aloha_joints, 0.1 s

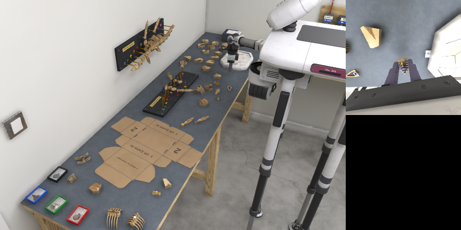R joints 93 96 -102 66 -80 82 -41, 553 -560 48, 0 0 -100, 22 -98 0, 25. Torso joints 668. Base. Camera 39 1315 1062, 37 -71 -60, -89 -46 -1
[1.623, 1.672, -1.776, 1.156, -1.398, 1.427, -0.707, 0.23, 0.668, 0.000, 0.000, 0.000]

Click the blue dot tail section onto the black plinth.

[1.623, 1.675, -1.774, 1.155, -1.396, 1.431, -0.708, 0.01, 0.667, 0.000, 0.000, 0.000]
